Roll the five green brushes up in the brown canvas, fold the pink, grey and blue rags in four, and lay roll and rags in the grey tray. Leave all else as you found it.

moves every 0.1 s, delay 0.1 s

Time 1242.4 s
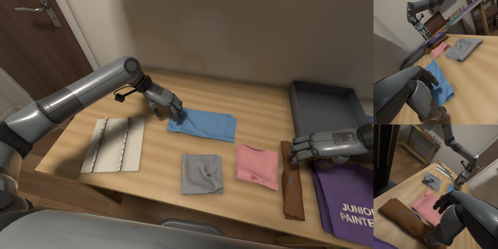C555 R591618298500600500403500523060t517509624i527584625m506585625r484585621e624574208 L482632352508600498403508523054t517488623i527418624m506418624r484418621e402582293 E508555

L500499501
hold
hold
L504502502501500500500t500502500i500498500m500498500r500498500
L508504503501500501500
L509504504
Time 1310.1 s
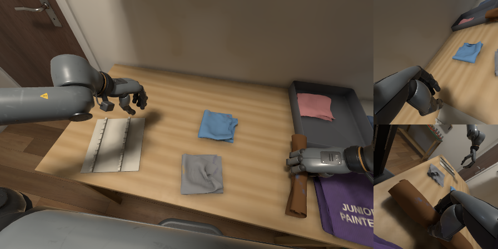C555 R589630295504599514404500526020t517525624i525561625m506561624r486558621e624521223 L460610342500600500438500421018t517470623i525437624m506436624r486436621e381534267 E508555

R500499500t500505499r500499500
Ri500497499
hold
Rt500505499r500498499
hold
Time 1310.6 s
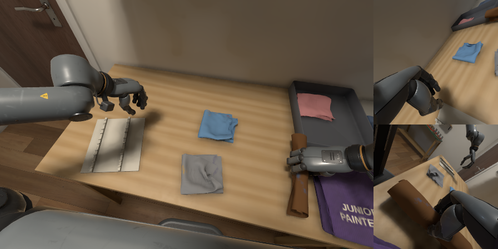C555 R589630295504599514404500526020t517525624i525561625m506561624r486559622e624520223 L460610342500600500438500421018t517470623i525437624m506436624r486436621e381534267 E508555

Rt500504499
hold
Rt500505499r500499500
hold
R500498500t500507499i500496499
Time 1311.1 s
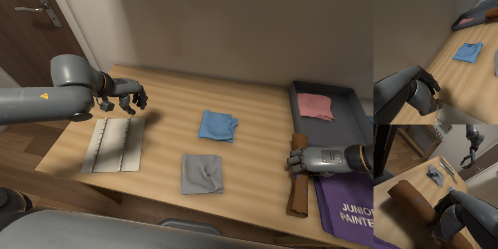C555 R589630295504599514404500526020t517524624i525561625m506560624r486558621e624520223 L460610342500600500438500421018t517470623i525437624m506436624r486436621e381534267 E508555

R501493500r500498499
R502488501
R502485502
R502484502
R502485501t501506499i500497499r500499500
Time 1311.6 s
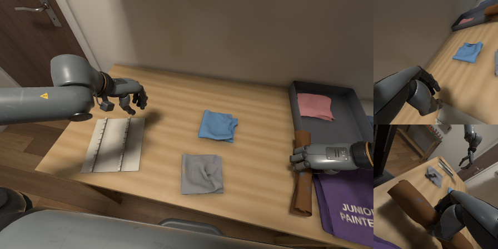C555 R590624296504599514404500526020t516525624i525561625m506561624r486558621e622516222 L460610342500600500438500421018t517470623i525437624m506436624r486436621e381534267 E508555

R502485502
R502484501t500505499
R502484502
R502485501t500506499r500498499
R502485502
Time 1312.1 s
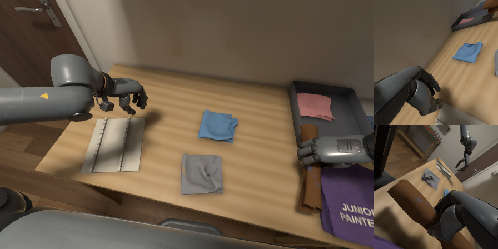C555 R591616297504599514404500526020t516525624i525561625m506561624r486559622e618512219 L460610342500600500438500421018t517470623i525437624m506436624r486436621e381534267 E508555

R502485502
R504485502
R510490508499500499500
R517495515499500498500
R520499518499500498500
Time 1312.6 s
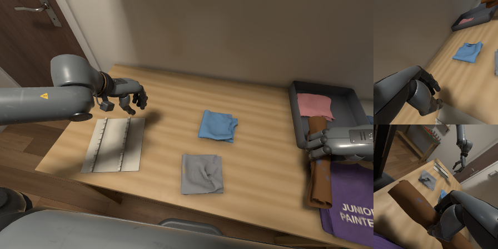C555 R595609300505599513403501526020t517525624i525561625m506561624r486558621e619512219 L460610342500600500438500421018t517470623i525437624m506436624r486436621e381534267 E508555

R521499520500500497500
R521498519500501497500
R521498518499501497500
R521498518
R520498519500500498500
